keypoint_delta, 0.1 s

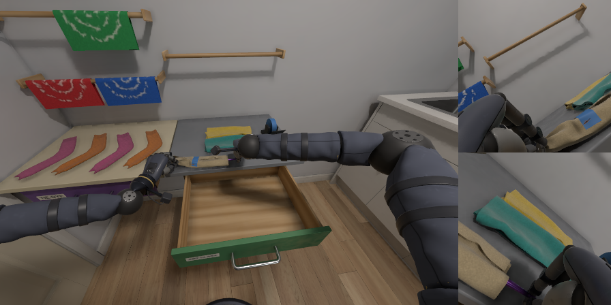R 38 434 493, 1 98 21, -10 -20 97, 0, tips 15 41 124, 17 51 126, 6 45 63, -10 43 56, -22 42 51. L -223 426 458, 19 64 74, -10 77 -63, 0, tips 14 -43 124, 22 -50 125, 4 -53 126, -12 -48 121, -28 -49 109. Base. Head 0 39. Camera 1258, 0 63 78, 100 0 0

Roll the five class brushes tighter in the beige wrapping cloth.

Rt502513496i502487495m500500500r500500500l501500500 L500500500t502491497i499505498m500504498r500500500 B500500500
